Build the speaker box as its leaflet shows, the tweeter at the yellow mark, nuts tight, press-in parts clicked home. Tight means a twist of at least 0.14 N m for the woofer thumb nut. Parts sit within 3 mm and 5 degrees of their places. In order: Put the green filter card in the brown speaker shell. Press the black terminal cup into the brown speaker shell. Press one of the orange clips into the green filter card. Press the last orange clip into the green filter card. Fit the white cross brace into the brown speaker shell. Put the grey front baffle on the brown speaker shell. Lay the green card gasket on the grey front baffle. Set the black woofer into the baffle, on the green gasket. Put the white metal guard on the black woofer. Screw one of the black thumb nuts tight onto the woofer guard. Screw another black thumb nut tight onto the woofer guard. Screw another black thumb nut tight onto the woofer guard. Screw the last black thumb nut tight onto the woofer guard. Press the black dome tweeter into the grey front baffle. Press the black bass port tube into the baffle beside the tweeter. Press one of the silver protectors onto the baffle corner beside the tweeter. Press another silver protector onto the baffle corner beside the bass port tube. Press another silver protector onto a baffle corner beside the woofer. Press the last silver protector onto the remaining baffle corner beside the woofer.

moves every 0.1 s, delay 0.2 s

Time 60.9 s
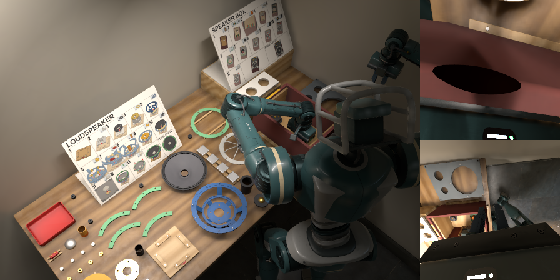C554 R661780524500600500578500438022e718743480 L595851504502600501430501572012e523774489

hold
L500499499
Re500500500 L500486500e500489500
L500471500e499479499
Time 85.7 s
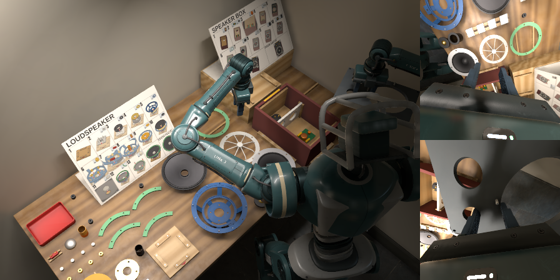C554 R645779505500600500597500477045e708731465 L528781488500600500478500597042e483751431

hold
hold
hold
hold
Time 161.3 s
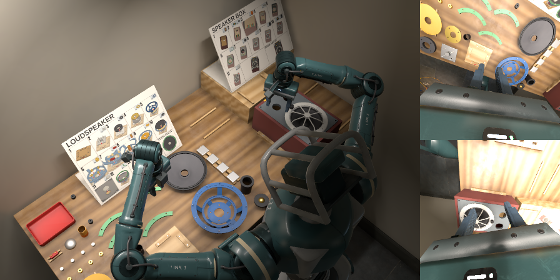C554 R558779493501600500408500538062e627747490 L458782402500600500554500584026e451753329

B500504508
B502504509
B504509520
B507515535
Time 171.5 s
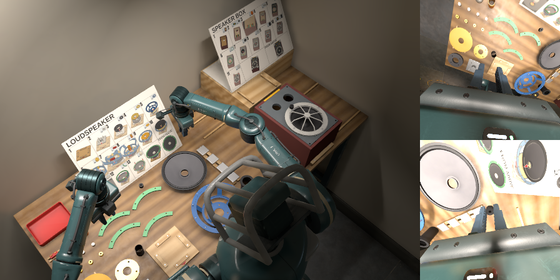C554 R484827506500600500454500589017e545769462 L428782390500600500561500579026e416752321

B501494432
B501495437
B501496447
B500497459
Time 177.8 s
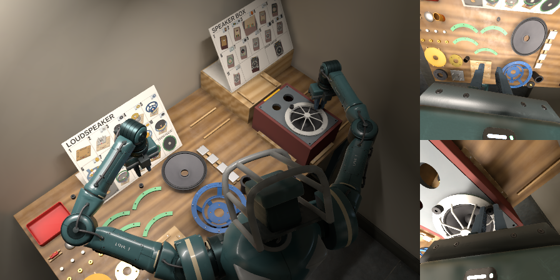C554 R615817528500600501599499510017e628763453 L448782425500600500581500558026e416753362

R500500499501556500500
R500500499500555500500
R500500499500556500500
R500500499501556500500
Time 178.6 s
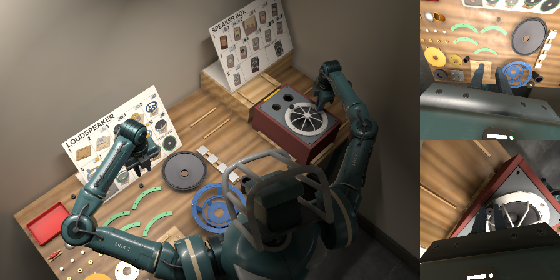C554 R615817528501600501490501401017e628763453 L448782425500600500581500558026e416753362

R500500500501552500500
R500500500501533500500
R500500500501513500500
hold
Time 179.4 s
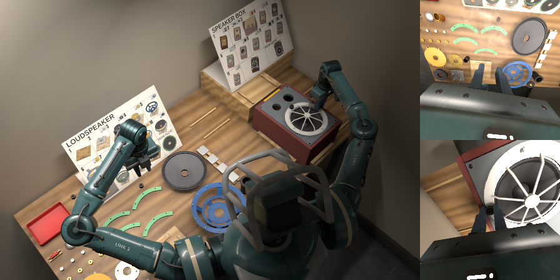C554 R615817528501600501420501440017e628762453 L448782425500600500581500558026e416753362

hold
R500500500500496500500
R500500500500476500500
R500500500500456500500e500496500
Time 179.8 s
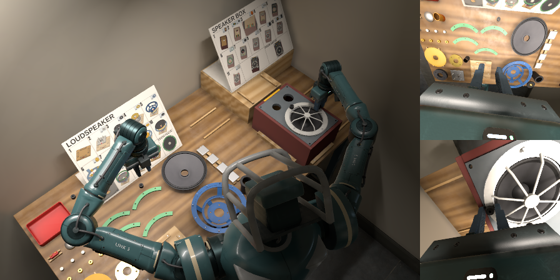C554 R615817527501600501420501440023e628763453 L448782425500600500581500558026e416753362

R500500500499446500500
R500499501499444500500
R500500500500444500500
R500500500500444500500
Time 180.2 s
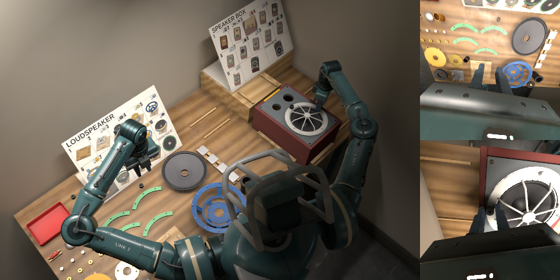C554 R615817527500600501473501404023e627762454 L448782425500600500581500558026e416753362

R500500500500444500500
R499500500499443500500
R500501500499443499500
R500500500500444500500
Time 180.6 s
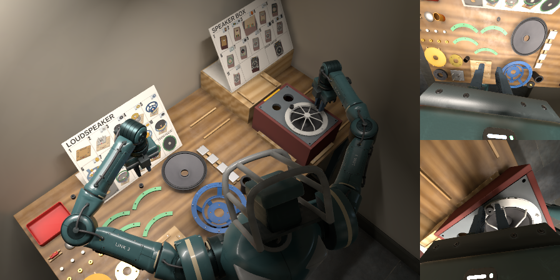C554 R615817528500600501554501416023e628763453 L448782425500600500581500558026e416753362

R500500500500445500500
R501500500499444500500
R500500500499444500500
R500500500500444500500
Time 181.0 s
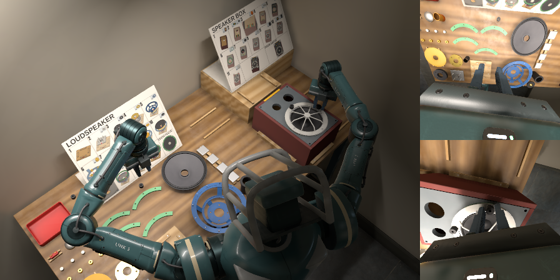C554 R615817527501600501599500483023e628764453 L448782425500600500581500558026e416753362

R500500500500444500500
R500500500499444500500
R500500501499444500500
R500500500499445500500
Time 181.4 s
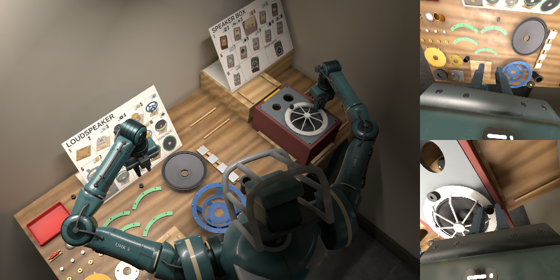C554 R615817527501600501585499553023e628764453 L448782425500600500581500558026e416753362

R500500500500444500500e501498500
R500500500500444500500
R500500500499445500500
R500500500499444500500
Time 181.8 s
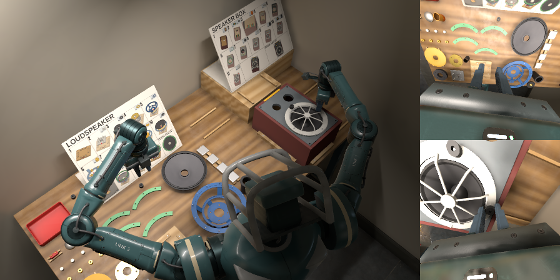C554 R615817528501600501507499600023e628764453 L448782425500600500581500558026e416752362

R500500500499443500500
R500500500500444500500
R500500500500444500500
R500500500499448500500
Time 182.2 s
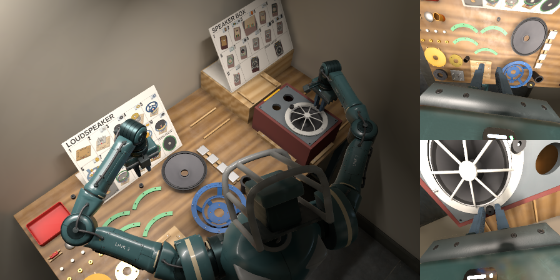C554 R615817528500600501438500578023e628764454 L448782425500600500581500558026e416752362

R500500500499467500500
R500500500500487500500
hold
R500500500
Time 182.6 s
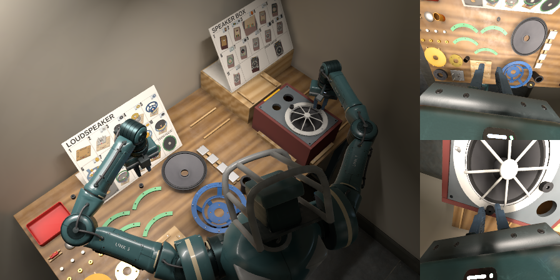C554 R615817528500600501402500519023e628765454 L448782425500600500581500558026e416752362

R499500500500501500491
hold
hold
R500500500
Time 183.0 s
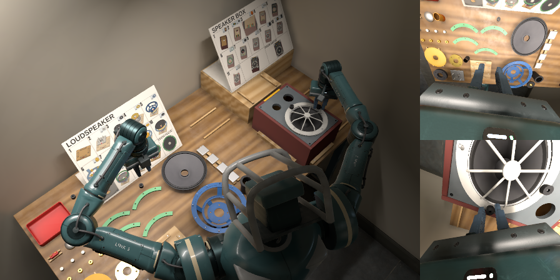C554 R615817528500600501402500519018e628765453 L448782425500600500581500558026e416752362

R500500500500504500494
R500500500500523500500
R500500500500544500500
R500500500501554500500e501496499
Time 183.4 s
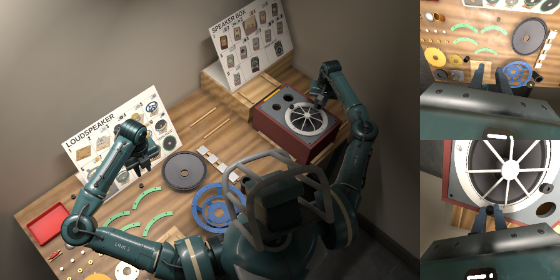C554 R615817528500600501406500533017e628765454 L448782425500600500581500558026e416752362

R500500500501556500500
R500500500500556500500
R500500500500556500500
R500500500501556500500
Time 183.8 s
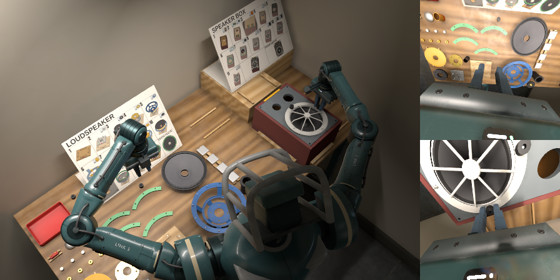C554 R615817528501600501460499592017e628764454 L448782425500600500581500558026e416752362

R500500500501556500500
R500500500501556500500
R500500500501557500500
R500500500501556500500
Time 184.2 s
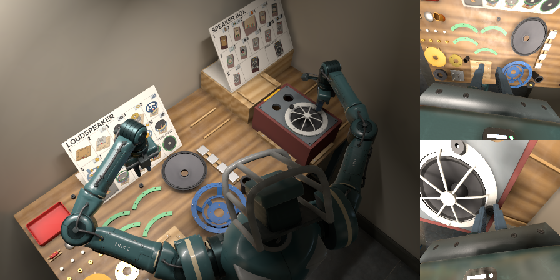C554 R615817528501600501531499595017e628764454 L448782425500600500581500558026e416752362

R500500500501556500500
R500500500501557500500
R500500500501556500500e500495500
R500500500501555500500
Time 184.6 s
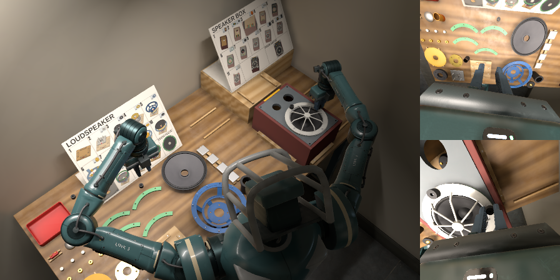C554 R615817528500600501595499530017e628764454 L448782425500600500581500558026e416752362

R500500500500556500500
R500500500500556500500
R500500500501557500500
R500500500501557500500
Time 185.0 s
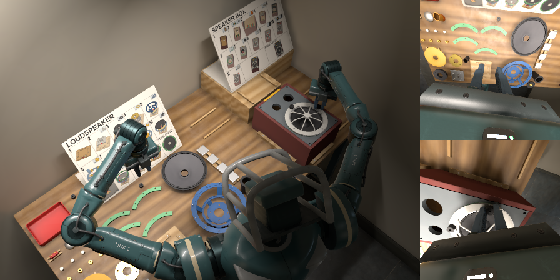C554 R615817528500600501592500460017e628763453 L448782425500600500581500558026e416753362

R500500500500556500500
R500500500500556500500
R500500500501557500500
R500500500501556500500
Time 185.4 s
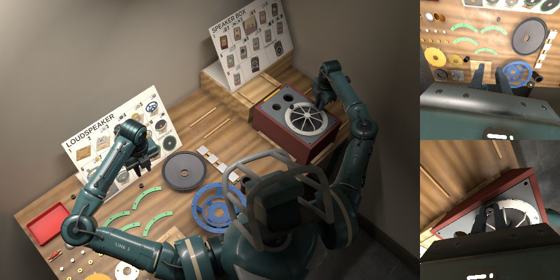C554 R615817528500600501521501402017e628763453 L448782425500600500581500558026e416752362

R500500500501556500500
R500499500500556500500
R500499500501552500500
R500499500501533500500
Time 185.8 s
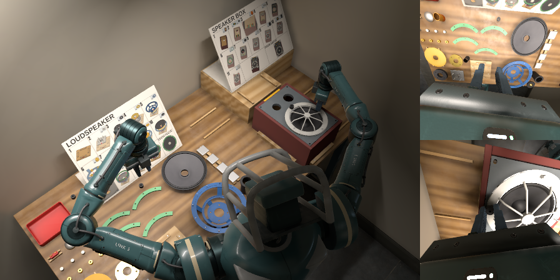C554 R615817528501600501442501419017e628763454 L448782425500600500581500558026e416753362

R500499500500512500500
hold
hold
hold
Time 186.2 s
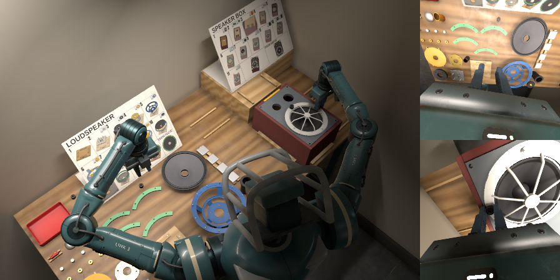C554 R615817528501600501421501439017e628763453 L448782425500600500581500558026e416753362

hold
hold
hold
R500498499
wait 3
R500498500500500500510
R500498500500500500506
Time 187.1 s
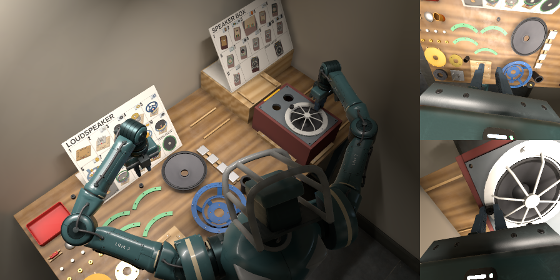C554 R615817528501600501421501439017e628763453 L448782425500600500581500558026e416753362

hold
hold
R500501500500488500500
R500501499500465500500e502497499
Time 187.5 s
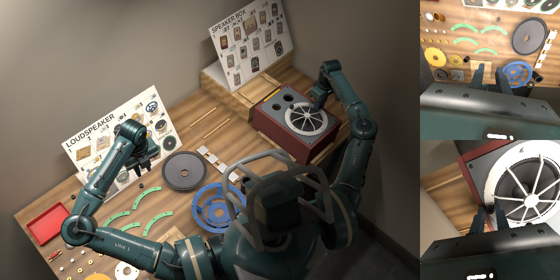C554 R615816528501600501421501439023e628762453 L448782425500600500581500558026e416752362

R500501499500450500500
R500500500499445500500
R500500501499444500500
R500500501499444500500
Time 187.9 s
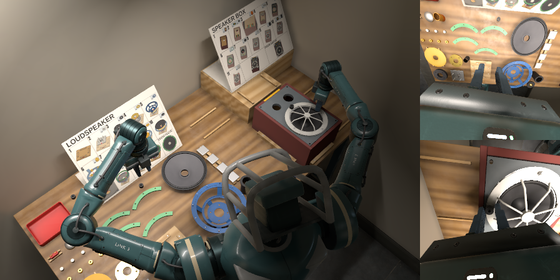C554 R615816527500600501463501407023e628762453 L448782425500600500581500558026e416752362

R500500500500444500500
R500500499500444500500
R500500500500444500500
R500500500499444500500
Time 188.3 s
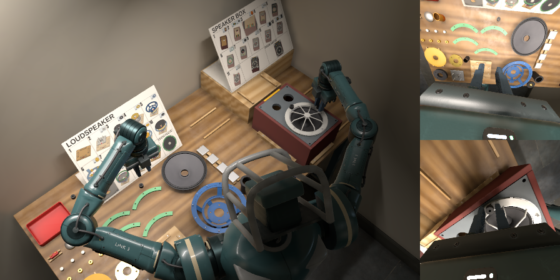C554 R615816527500600501554501416023e628763453 L448782425500600500581500558026e416752362

R500500500499444500500
R500500500500444500500
R500500500500444500500
R500500500500444500500
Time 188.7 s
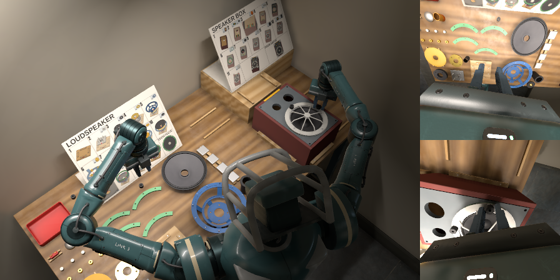C554 R615816527500600501599500483023e628764453 L448782425500600500581500558026e416752362

R500500500499444500500
R500500500499443500500
R500500500500444500500e500497501
R500500500500443500500
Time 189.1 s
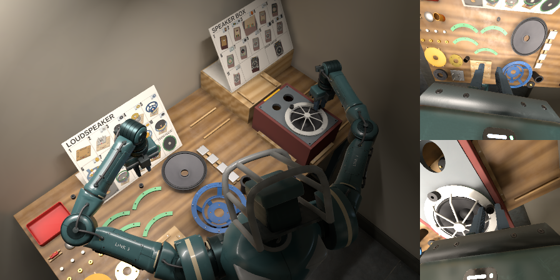C554 R615816527500600501579499562023e628764453 L448782425500600500581500558026e416752362

R500499500500444500500
R500500500499444500500
R500501500499444499500
R500500500500444500500
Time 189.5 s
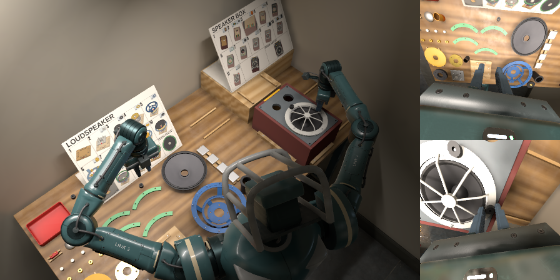C554 R615816527500600501517499599023e628764453 L448782425500600500581500558026e416752362

R500500500499444500500
R500500500499444500500
R499500500499443500500
R500500500500444500500
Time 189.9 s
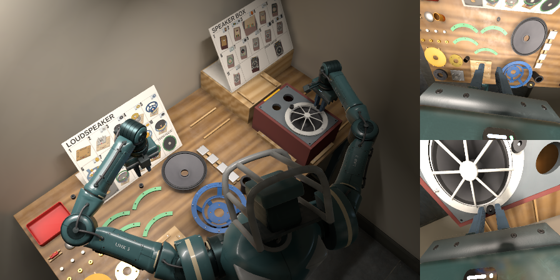C554 R615817527501600501438500579023e628764453 L448782425500600500581500558026e416752362

R501500500500456500500
R501500500500478500500
hold
hold
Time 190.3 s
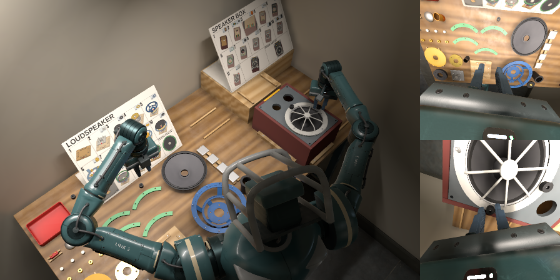C554 R615816527500600501402500519023e629765453 L448782425500600500581500558026e416752362

hold
hold
R499500500
R499501500
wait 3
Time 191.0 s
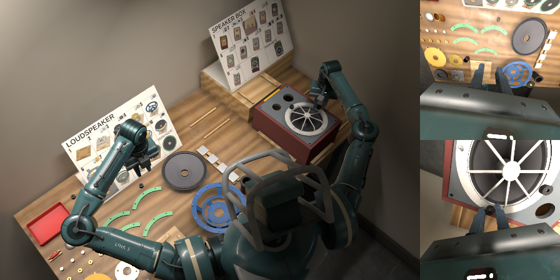C554 R615817527500600501402500519023e629765453 L448782425500600500581500558026e416752362

R500500500500500500491
hold
hold
R500500500500500500494
hold
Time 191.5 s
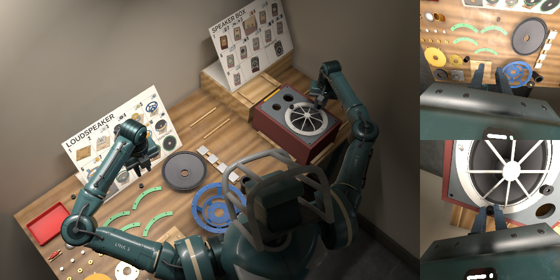C554 R615817527500600501402500519017e629765453 L448782425500600500581500558026e416752362

hold
R500500500500512500500
R500500500500535500500
R500500500500551500500
R500500500500555500500e498496500
R500500500501556500500
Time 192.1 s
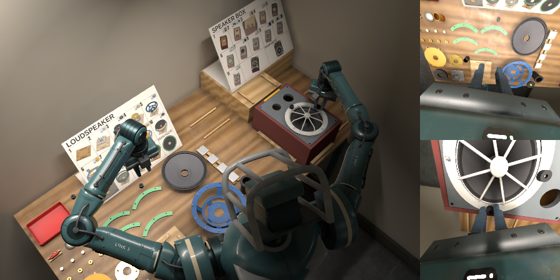C554 R615817527501600501419500559017e628765453 L448782425500600500581500558026e416752362

R500500500501556500500
R500500500501555500500
R500500500501556500500
R500500500501556500500
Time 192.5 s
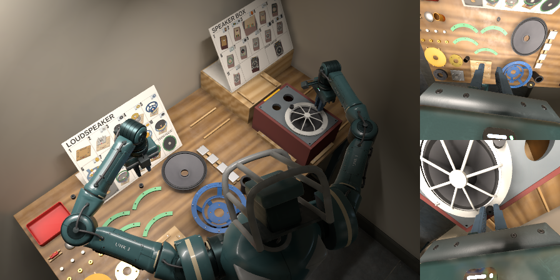C554 R615817528501600501489499599017e628764453 L448782425500600500581500558026e416753362

R500500500501557500500
R500500499501557500500
R500500499501556500500
R500500499501556500500
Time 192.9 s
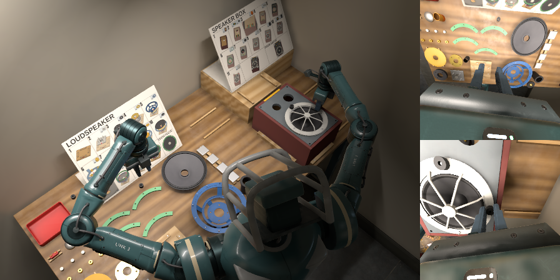C554 R615817528501600501559499581017e628764454 L448782425500600500581500558026e416753362

R500499499500556500500
R500499499500556500500e499496499
R500499499501556500500
R500499499501556500500
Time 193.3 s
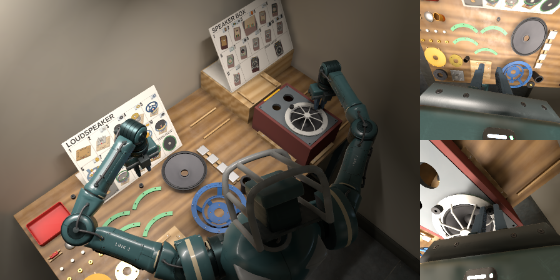C554 R615817528501600501599499511017e628764453 L448782425500600500581500558026e416753362

R500499499500557500500
R499499499500556501500
R499499499501556500500
R499499499501556500500
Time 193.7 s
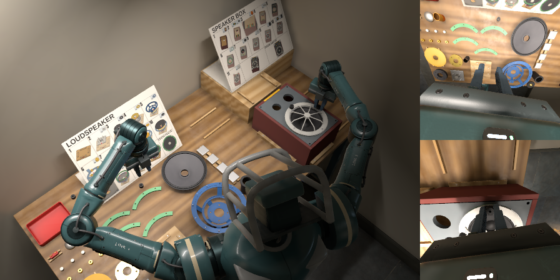C554 R615817528501600501567500426017e628763453 L448782425500600500581500558026e416752362

R499499499500557500500
R499499500500556501500
R499499500501556501500e499496501
R499499500501556500500
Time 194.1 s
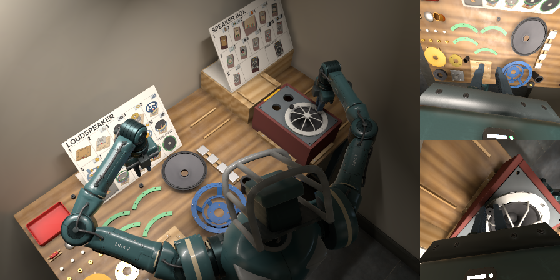C554 R615817528501600501500501400017e628763453 L448782425500600500581500558026e416752362

R499499500501557500500
R499499500501543500500
R499499500501521500500
hold
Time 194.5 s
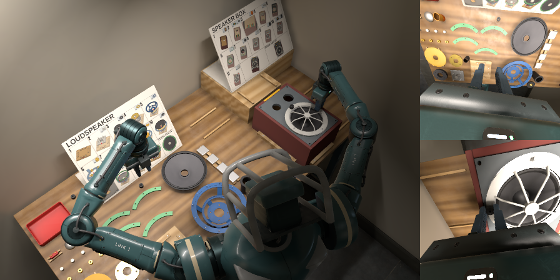C554 R615817527501600501424501435017e628762453 L448782425500600500581500558026e416753362

hold
R499499500500500500510
R499499500500500500506
hold
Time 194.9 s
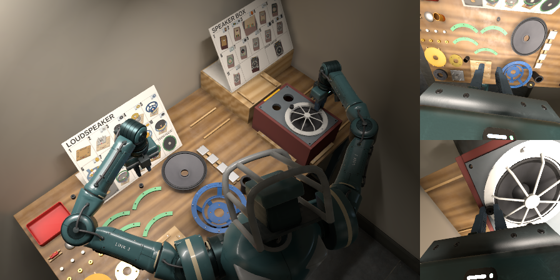C554 R615817527501600501420501440017e628762453 L448782425500600500581500558026e416753362

hold
R501501500500496500500
R501500500500476500500
R501500500499456500500
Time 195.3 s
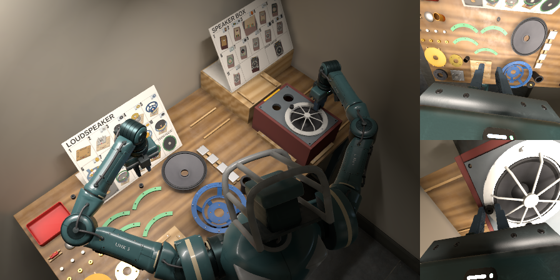C554 R615817527501600501422501438023e628762453 L448782425500600500581500558026e416753362

R500500500499446500500
R500501500499444500500
R500501500500444500500
R500500500500444500500
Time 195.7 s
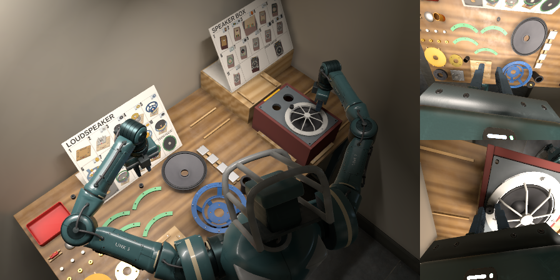C554 R615817527500600501483501401023e628763453 L448782425500600500581500558026e416753362

R500499500500444500500
R500500500499444500500
R500500500499444500500
R500500500500444500500
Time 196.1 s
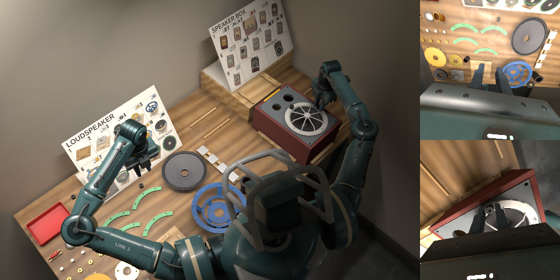C554 R615817527500600501562500422023e628763453 L448782425500600500581500558026e416753362

R500500500500444500500e500498501
R500500500500444499500
R500500501500444500500
R500500500499443500500
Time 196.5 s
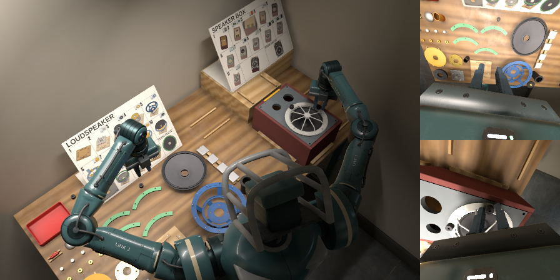C554 R615817527500600501599500483023e628763453 L448782425500600500581500558026e416753362

R500500500499444500500
R500500500499444500500
R501500500500445500500
R500500500500444500500
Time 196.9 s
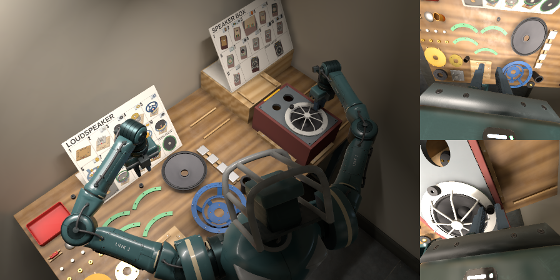C554 R615817528501600501572499570023e628764454 L448782425500600500581500558026e416753362

R500500500499443500500
R499500500499443500500
R500500500499444500500
R501500500500444500500
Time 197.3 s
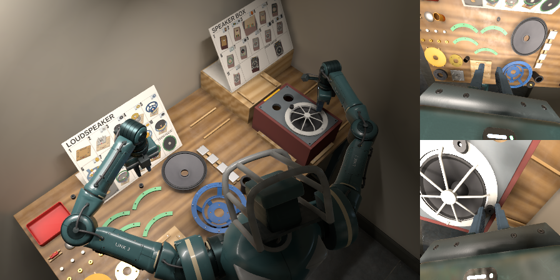C554 R615817528500600501496499600023e628765454 L448782425500600500581500558026e416753362

R500500500500444500500e500496501
R500500500499443500500
R499499500499444500500
R500501500500448500500
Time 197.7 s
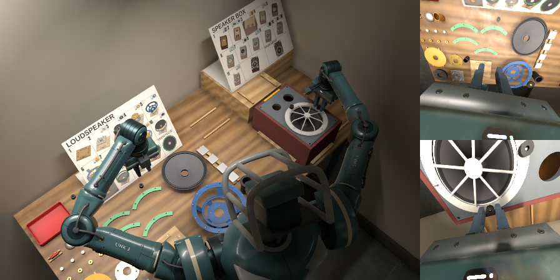C554 R615817528500600501430500572023e628764453 L448782425500600500581500558026e416753362

R500501500500467500500
hold
hold
hold
